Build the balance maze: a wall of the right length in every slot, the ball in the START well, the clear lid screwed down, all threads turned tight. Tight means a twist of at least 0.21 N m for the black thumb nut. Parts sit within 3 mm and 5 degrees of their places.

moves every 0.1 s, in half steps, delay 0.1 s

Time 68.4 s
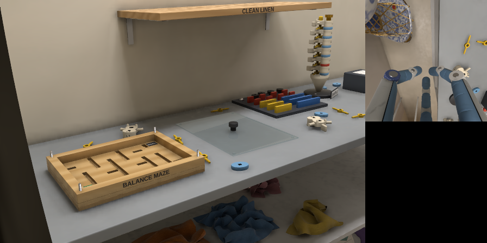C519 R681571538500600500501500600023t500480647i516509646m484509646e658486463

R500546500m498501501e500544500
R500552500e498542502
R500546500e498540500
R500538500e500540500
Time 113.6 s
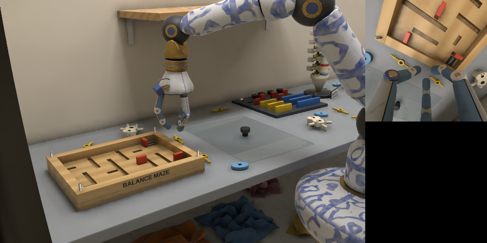C519 R498589507495600502447496585024t500480646i517510646m483510646e578509478

R591502590507502505500
R591502590507502507500
R588502589507500509500
R589504591507500511500
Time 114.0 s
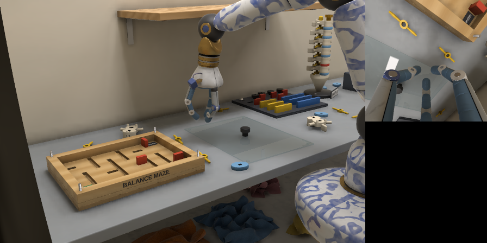C519 R518590527489599507449489585024t500480646i517510646m483510646e593503482

R589504591507502511500
R589502591505502511500
R587502593506500513500
R587502595506500515500
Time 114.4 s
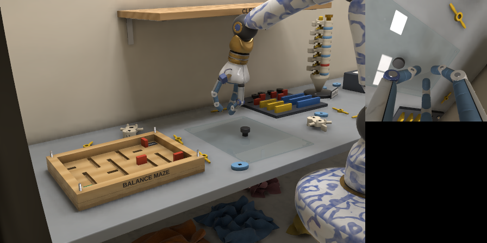C519 R538591547479597511451480585024t500480646i517510646m483510646e603500485

R585502595504502518500
R585502595502500518500
R583502597502498518500
R582502599502498520500e480516557
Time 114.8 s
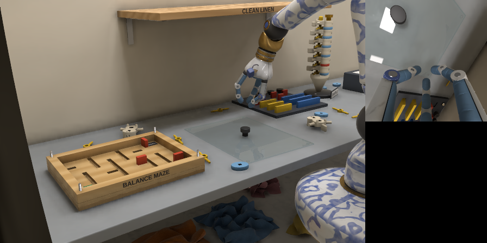C519 R556591568466593512454472584024t500480646i517510646m483510646e604501491

R580504602500496520500e476524573
R578504602496494521500e480536595
R576506604494492519500
R572506607490492515500
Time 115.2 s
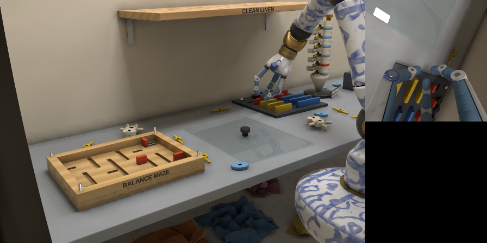C519 R574591590452587509456467583024t500480646i517510646m483510646e600509512

R569508609485496512500
R563510610480506502500
R556512602475518489500
R539514578477530472500
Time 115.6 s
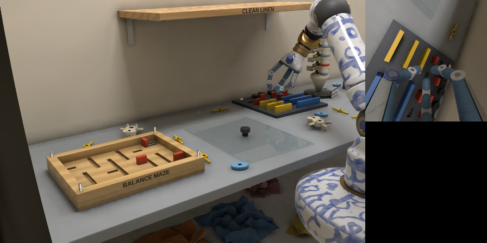C519 R589593614449586497457477588024t500480646i517510646m483510646e605530539

R524514554483536460500
R512510533491538455500
R507510525495538454500
R502506518499534460500
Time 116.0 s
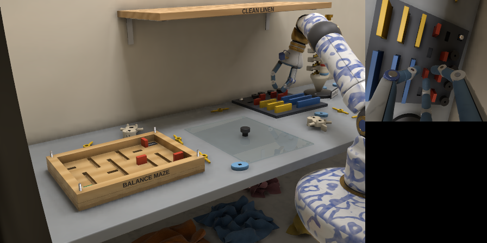C519 R595596624474597496479498598024t500480646i517510646m483510646e602542546

R499504512502528466500
R499502508503520473500
R501502508502516480500
hold
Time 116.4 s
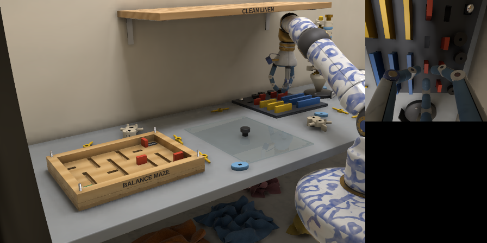C519 R596597627497600499497501600024t500480646i517510646m483510646e597545547

hold
hold
hold
R500512500502500498500
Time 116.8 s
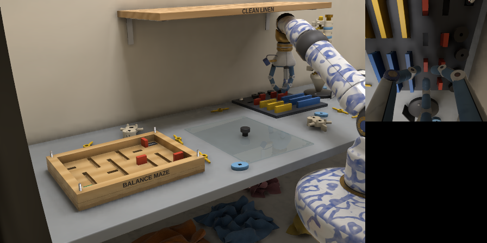C519 R597598627500600500500500600024t500480646i517510646m483510646e596546547

R500524500t500502500i498499500m502498500
R500526500t500504500i496498500m504497500
R502522502t500504500
R500514500t500504500i496497500m504498500
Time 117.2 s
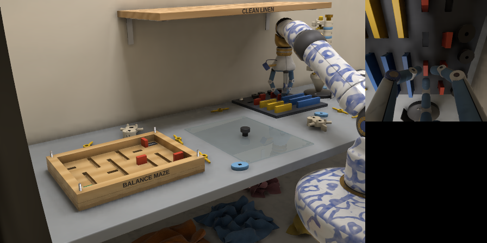C519 R597603628501600500500500600018t500483646i515509647m485508647e594545546

Rt500504500i496497500m504498500
Rt500504500i496497500m504498500
Rt500504500i496498500m504497500
Rt500499500i500500499m505497500
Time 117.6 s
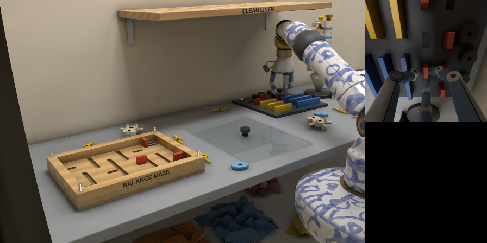C519 R597603627501600500500500600010t500486647i511507647m489506647e594545546

Rt500501499i498499499m501499499
Rt500505497i493496496m506497496
Rt500510496i488493494m509495494
R500496500t500510496i488492493m510494494
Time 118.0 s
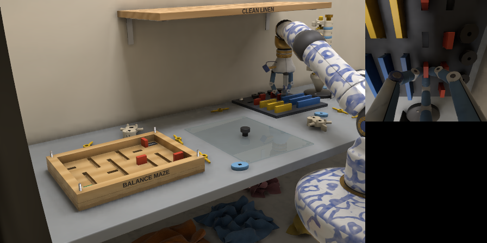C519 R597603627501600500500500600007t500487646i510506646m492505646e594545546

R500478500
R500464500500500502500t500509495i489491493m510495494
R504472500499500510500
R508486501498500518500
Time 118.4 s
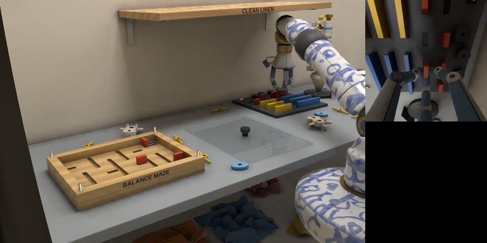C519 R597598628496600500500500600006t500488646i510506646m492505645e597545546

R510490503497500528500
R512488501496500535500i488490493
R512486499496500537500t500510495i488490492m510494494
R507484493500498538500e532484496
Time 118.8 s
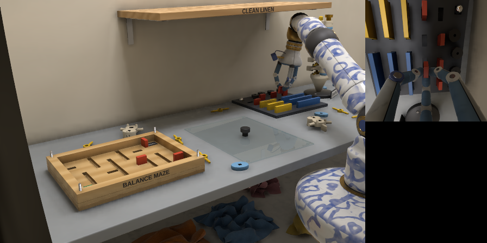C519 R598595627471596498499502600006t500488646i510506646m492504645e606544548

R500486478510498539500i488490492e502440466
R487488457520498538500e484404433
R467486425527496525500e473386402
R453486401529492511500e468384377
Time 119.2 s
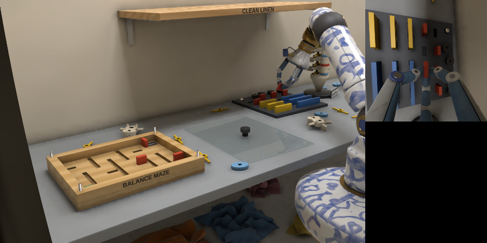C519 R594592619450586510498488599006t500488646i510506646m492504645e604526535

R441488386526486497500
R435492385520482484500
R431494387513480476500i489489492
R427494387509478473500
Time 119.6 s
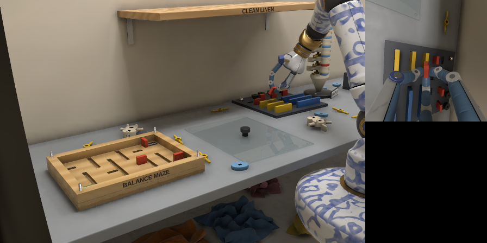C519 R580590594455587520484471594006t500488646i510506646m492504645e601507506

R425496392507476473500
R422496394503474473500
R420496394501474474500
R420496396499474474500
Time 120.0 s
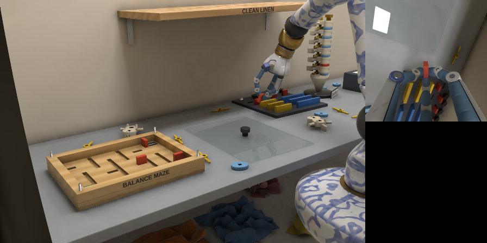C519 R563590571469594517461471587006t500487646i510506646m492504645e607500488

R418496399497472476500
R416496401496470478500
R416496401494468481500
R416498401492468485500
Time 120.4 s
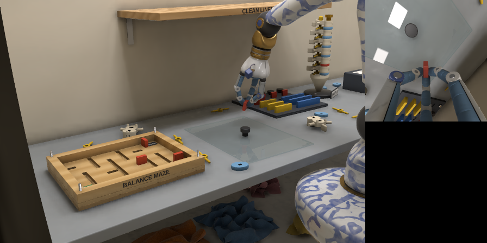C519 R545589548482598510438481576006t500487646i510506646m493504645e606500483

R416498401490468487500t500511495i488488492m509495495
R414496401491468489500
R415498403491468491500
R415498403489468493500e446512488
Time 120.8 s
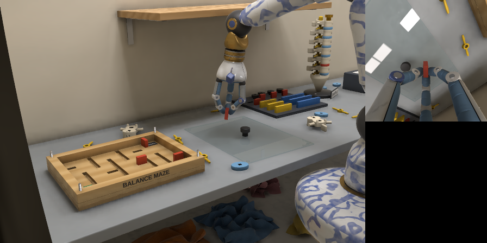C519 R527588526490599501420491560006t500487646i510505646m493504645e597501482

R415498403488468497500
R414498401488468499500
R417498403488468501500
R415500403486468504500
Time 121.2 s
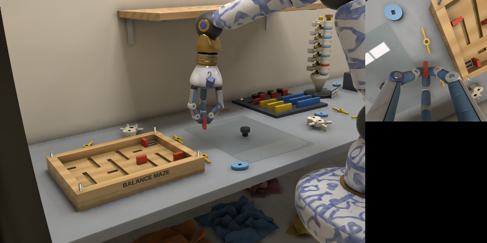C519 R506588501493599490407497536006t500487646i510505647m493504645e585505480

R415502405483468506500i488488491m508496495
R415506405481468510500
R419510410481468512500
R426514418481470512500
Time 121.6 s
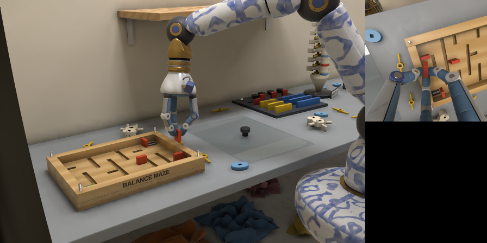C519 R490589483492597477401496516006t500487646i510505646m493504645e572512479

R436516429481474512500t501512494m507496496
R445518440483480512500
R457518455487484512500e468526498
R466514468489488509500e477520497
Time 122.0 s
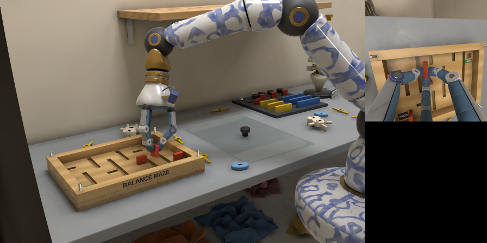C519 R477593468491593465401490499006t500487646i510505646m493504645e563519479

R482508484493494507500
hold
R500500500
hold
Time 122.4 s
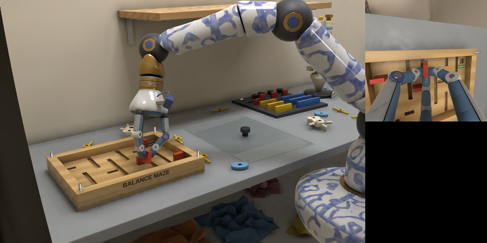C519 R475594466489592462401487497006t500487646i510505646m493504645e561521479

R500502500t501511494m506496497
R498512500500500498500
R496522498498502496500
R498526498
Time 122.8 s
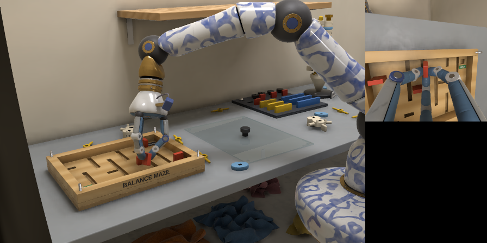C519 R475597466490592461401488498006t500487646i510505646m492504646e560522479

R500524500
R502518500
R500512502
R502506504
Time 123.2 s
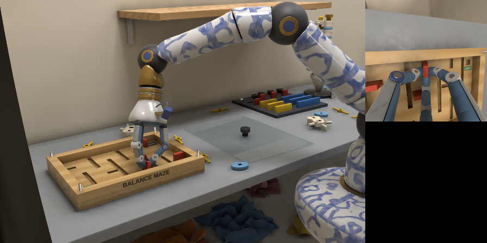C519 R475601466490592461401489498006t500487646i510505646m492504646e559523479

R505504506
R503504508
R499504506502500500500
R496502498515500492500
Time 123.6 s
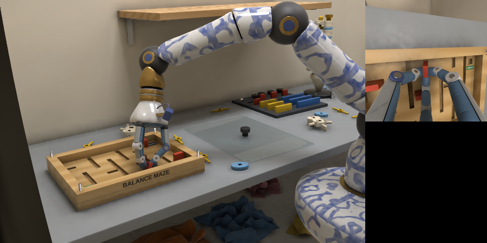C519 R475601467490592461401488498006t500487646i510505646m492504646e559523479

R495504491531500486500
R494506485538500482500t501512494m505496497
R494506487538500482500
R497504490525500489500
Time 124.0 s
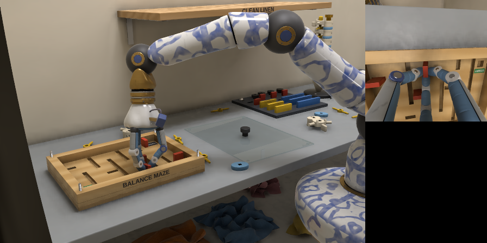C519 R474602465503599488400503497006t500487646i510505646m492504646e553529470

hold
R500502500502500500500
hold
Rt501509496i491491494m503497498
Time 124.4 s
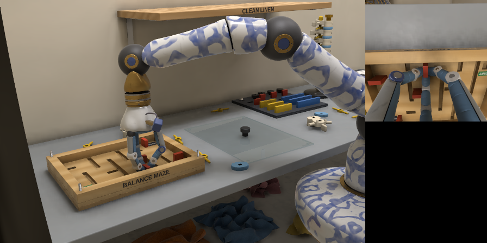C519 R474602464503599490400503497006t500487646i510505646m492504646e553530468

Rt500503498i497497498m501499499
Rt500499500i501500500m499500500
Rt500499500i501500500m499501500
R500500500t500498500i501501500m498501500
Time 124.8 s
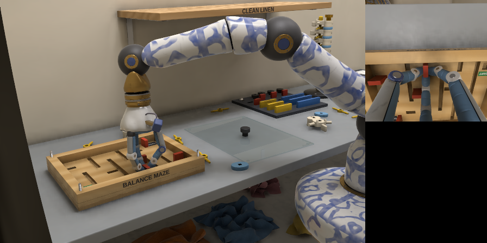C519 R474602465503599490400503497009t500485646i512506647m492504646e553530468

Rt500498500i502501500m497502500
Rt500495500i505503500m494504501
R500498500t500495500m494504501
R500494500t500497500m495504501
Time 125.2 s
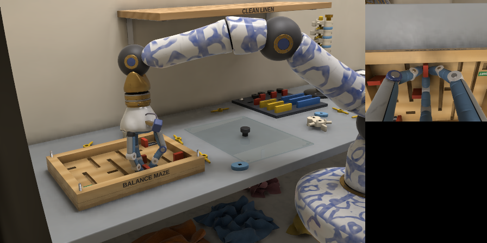C519 R474602464503599490400503497018t500481646i515508647m487507646e553530468

R500476500t500500501m497502500
R502458504t500499500i502502500m497502500
R512448517502506500500
R526450533504514500500t500499500i501501500
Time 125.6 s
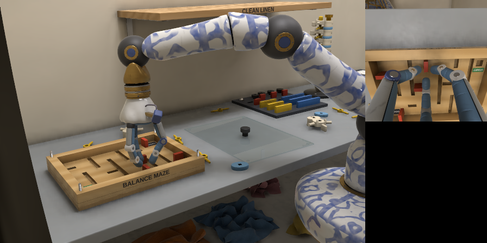C519 R475594466503599490400503499024t500480647i518510647m483510646e554528469

R545462561508524499500
R562476586510532501500
R573488598510538501500
R578494604510540501500
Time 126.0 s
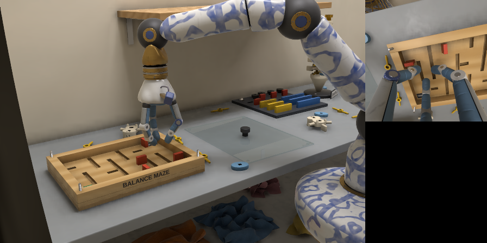C519 R487589483500600496402501522025t500479647i518510647m483510647e567516472

R576498606510540503500e562458511
R579500608511540505500e559466509
R579502608511542505500
R579502608509542505500
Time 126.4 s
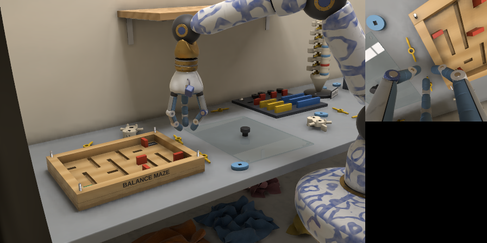C519 R505589507496600503414495550025t500479647i518510647m483510647e581507476

R576502606509540507500
R577502608511540509500
R579502608511540511500
R578502606512540513500
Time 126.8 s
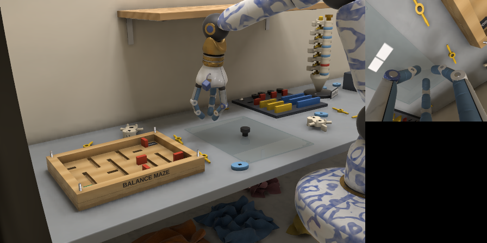C519 R524590534490599513437484576025t500479647i518510647m483510647e592503480

R576502606514540515500
R576504606514540517500
R577502608512540519500
R575502608512538519500
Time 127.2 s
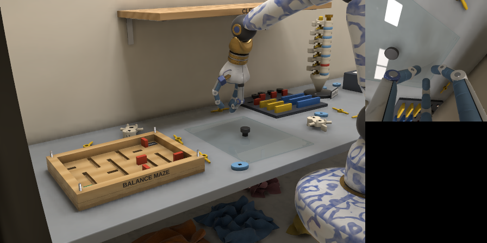C519 R541590557483595525465470589025t500479647i518510647m483510647e600501483

R573502609510536521500
R568502607510534521500
R562502600508530519500
R554502588506526515500
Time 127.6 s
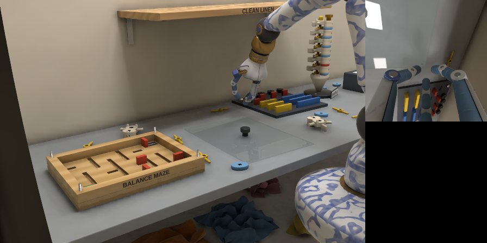C519 R554591577477591534490463592025t500479647i518510647m483510647e600502488

R545502575506522513500e479510529
R533502561503516510500
R518502534503508506500
hold
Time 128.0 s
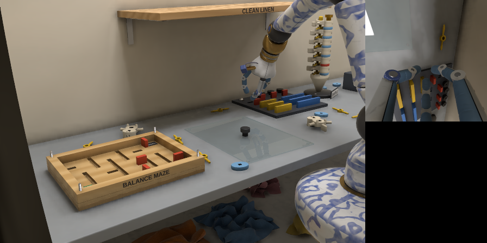C519 R561591590475589539504461592025t500479647i518510647m483510647e597503493

hold
hold
hold
R500498500 B500494500
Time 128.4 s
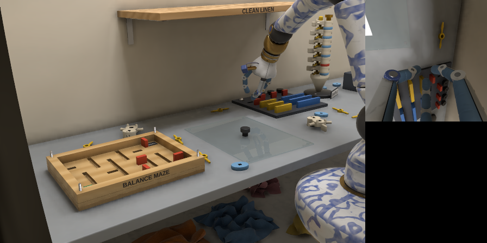C519 R561591590475588540504460592025t500479647i518510647m483510647e597503493

B500483500
B500472500
B500463500
B500455500
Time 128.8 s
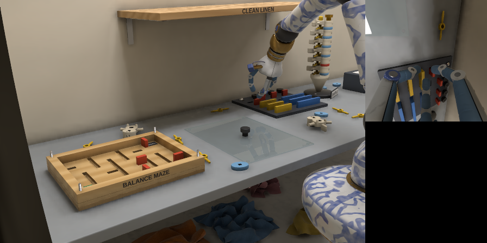C519 R571591596475588540504460592025t500479647i518510647m483510647e606503499

B500450499
B500448499
B500448500
B499451500
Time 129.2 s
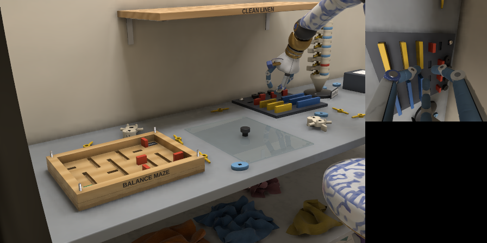C519 R590591609475588540504460592025t500479647i518510647m483510647e625503512

B499458499
B500467500
B501477500
B500488500
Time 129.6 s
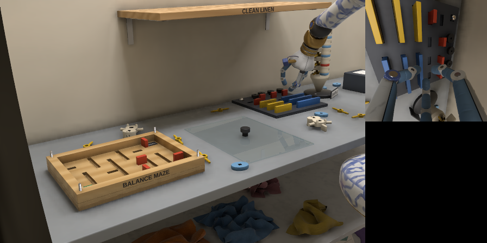C519 R603591617475588540505460592025t500479647i518510647m483510647e638503520

hold
hold
hold
hold
